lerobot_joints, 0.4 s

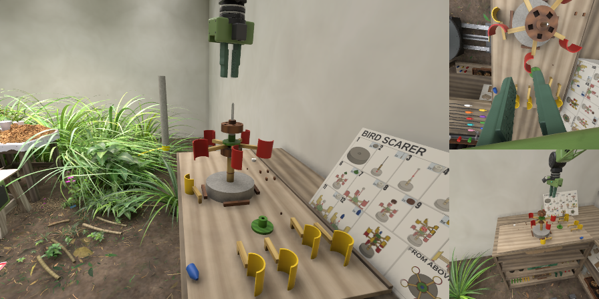R joints 0 26 89 4 65 -105, 836 19 400, 0 6 -100, 97 24 1, 24. Torso joints 591. Base. Camera 616 -593 413, 31 90 -32, 95 -32 3
{"j1.pos": -0.4, "j2.pos": 25.6, "j3.pos": 89.3, "j4.pos": 3.8, "j5.pos": 65.1, "j6.pos": -105.4, "grip.pos": 23, "t1.pos": 591.2, "forward.pos": 0.0, "left.pos": 0.0, "turn_left.pos": 0.0}

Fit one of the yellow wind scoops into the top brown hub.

{"j1.pos": 3.3, "j2.pos": 27.4, "j3.pos": 100.7, "j4.pos": 17.8, "j5.pos": 55.7, "j6.pos": -114.1, "grip.pos": 23, "t1.pos": 591.2, "forward.pos": 0.0, "left.pos": -0.1, "turn_left.pos": 0.0}
